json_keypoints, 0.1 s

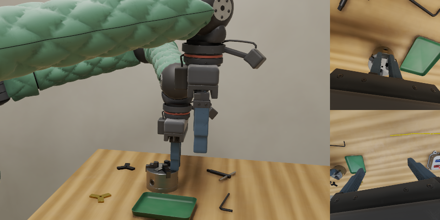R 748 -418 1090, 0 0 -100, 0 -100 0, 110. L 700 -83 915, 0 0 -100, -8 -100 0, 17. Camera 728 -1157 1303, -5 97 -23, 100 6 2
{"right": {"points": [748.5, -418.6, 1209.9, 748.2, -353.4, 1090.1, 748.1, -483.4, 1089.8]}, "left": {"points": [699.8, -82.8, 1035.0, 697.9, -101.9, 915.1, 701.1, -64.6, 914.9]}}

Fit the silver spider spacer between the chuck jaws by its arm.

{"right": {"points": [748.4, -418.4, 1209.9, 748.3, -353.3, 1089.9, 748.2, -483.3, 1089.8]}, "left": {"points": [697.9, -82.7, 1060.6, 695.6, -107.4, 940.8, 699.7, -59.1, 940.5]}}
